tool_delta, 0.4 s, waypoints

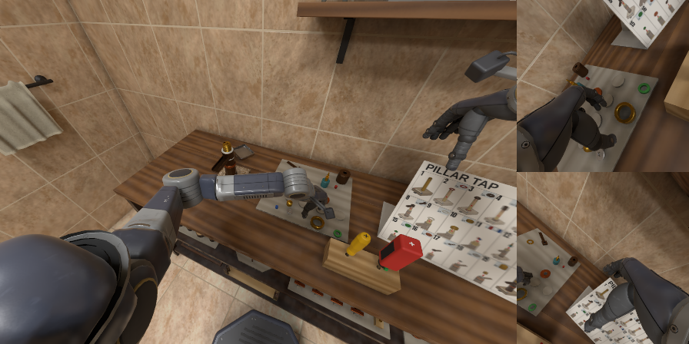R 402 227 310, 0 100 0, 31 0 95, 96, tips 15 -12 123, 21 106 124, 4 106 125, -13 107 122, -28 104 102. L 196 545 358, -1 100 0, -82 -1 -58, 57, tips 15 -11 125, 24 -82 125, 6 -83 125, -10 -41 66, -21 -39 60. Base. Head 18 44. Camera 615, 0 70 72, 100 0 0

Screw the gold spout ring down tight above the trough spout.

R500500500 L533488511501500500501t500500500i500500500m500500500r500500500l500500500 B500500500
